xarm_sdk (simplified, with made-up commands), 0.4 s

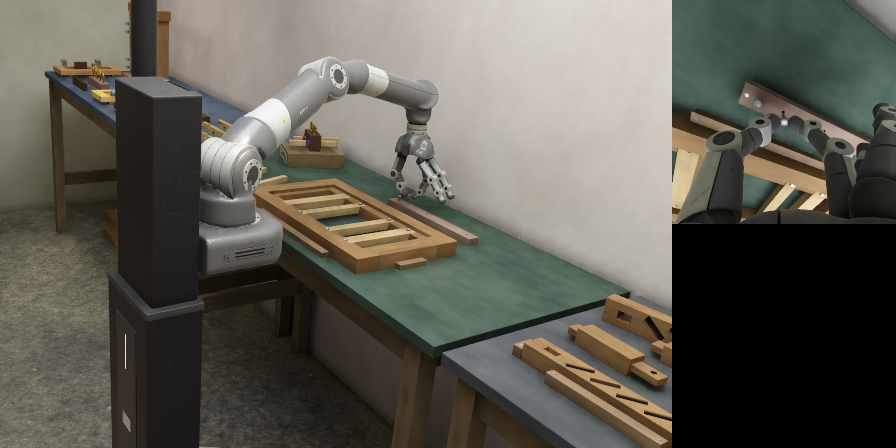R 775 206 969, 1 -2 -100, 39 -92 2, 9, tips 0 -17 176, 30 117 163, 0 16 178, -30 117 163. Base. Camera -623 -1294 1584, 57 75 -34, 81 -58 9
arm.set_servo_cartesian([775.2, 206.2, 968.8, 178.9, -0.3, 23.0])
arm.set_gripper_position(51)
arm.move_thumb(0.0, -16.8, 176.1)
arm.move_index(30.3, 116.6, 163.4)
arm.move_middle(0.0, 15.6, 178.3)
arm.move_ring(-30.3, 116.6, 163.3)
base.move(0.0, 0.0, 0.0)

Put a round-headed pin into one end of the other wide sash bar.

arm.set_servo_cartesian([727.6, 224.3, 996.9, 179.0, -0.4, 19.6])
arm.set_gripper_position(0)
arm.move_thumb(0.0, -15.0, 175.3)
arm.move_index(30.3, 116.2, 163.6)
arm.move_middle(0.0, 12.2, 177.3)
arm.move_ring(-30.3, 116.2, 163.6)
